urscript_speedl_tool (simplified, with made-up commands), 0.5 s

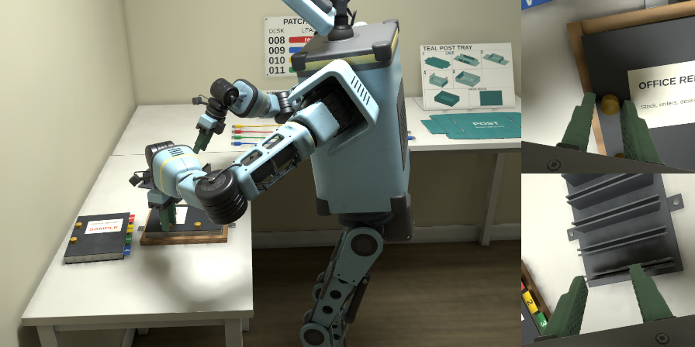R -218 707 1682, -44 90 -5, 32 20 93, 45. L -276 788 1334, 0 100 0, 36 0 93, 27. Base. Camera 1692, -1 43 90, 100 2 0

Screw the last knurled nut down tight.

right: speedl(in_tool([0.000, 0.000, 0.000, 0.00, 0.00, 0.00]), a=5)
right: rq_move(151)
left: speedl(in_tool([0.001, -0.001, -0.001, 0.00, 0.00, -2.00]), a=5)
left: rq_move(191)
set_base([0.000, 0.000, 0.000])
